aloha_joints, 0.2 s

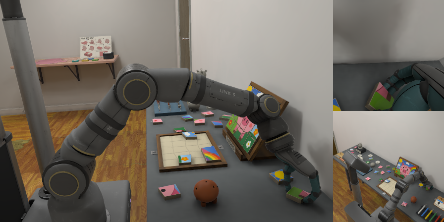R joints 1 34 4 78 -43 56 82, 601 -63 15, 0 0 -100, 52 -85 0, 34, tips 13 15 105, 20 62 105, 6 60 105. Torso joints 350. Base. Camera 262 -549 420, 6 94 -33, 100 -8 -5
[0.013, 0.597, 0.078, 1.359, -0.743, 0.980, 1.434, 0.42, 0.013, 0.015, 0.105, 0.020, 0.062, 0.105, 0.006, 0.060, 0.105, 0.350, 0.000, 0.000, 0.000]

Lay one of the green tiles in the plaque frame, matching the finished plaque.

[0.009, 0.568, 0.085, 1.336, -0.726, 1.031, 1.411, 0.23, 0.013, 0.024, 0.103, 0.020, 0.056, 0.104, 0.006, 0.055, 0.104, 0.350, 0.000, 0.000, 0.000]
